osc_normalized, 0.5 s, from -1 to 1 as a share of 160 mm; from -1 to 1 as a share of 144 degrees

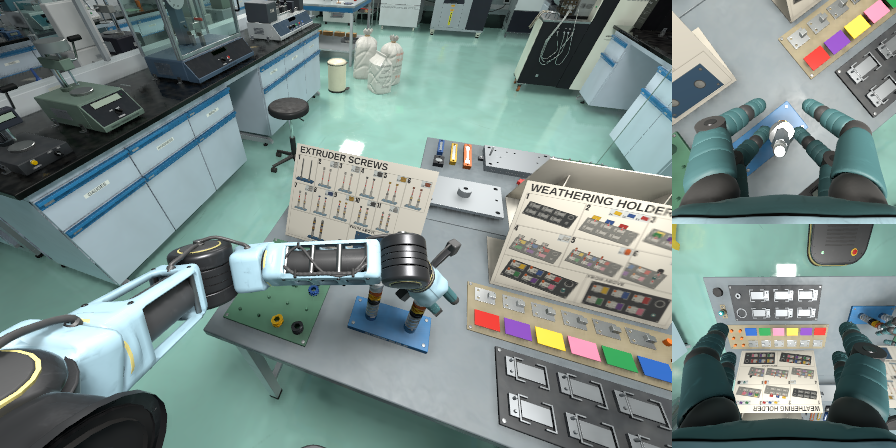R 359 -427 432, 0 0 -100, 0 100 0, 112, tips 19 -66 131, 19 66 131, -19 66 131, -19 -66 131. L 474 -65 179, 41 -33 -85, -63 -78 0, 37, tips 19 26 131, 19 -27 131, -19 -23 134, -19 18 133. Base. Head 19 46. Camera 129 24 687, 66 23 -72, 32 -95 0

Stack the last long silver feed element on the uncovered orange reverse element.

[0.000, 0.000, 0.000, 0.000, 0.000, 0.000, -1.00, 0.000, 0.000, 0.000, 0.000, 0.000, 0.000, 0.000, 0.000, 0.000, 0.000, 0.000, 0.000, 0.003, 0.001, 0.000, 0.000, 0.000, 0.000, 0.20, 0.000, 0.030, 0.000, 0.000, -0.030, 0.002, 0.000, -0.104, 0.018, 0.000, 0.100, 0.024, 0.000, 0.000, 0.000, 0.000, 0.000]
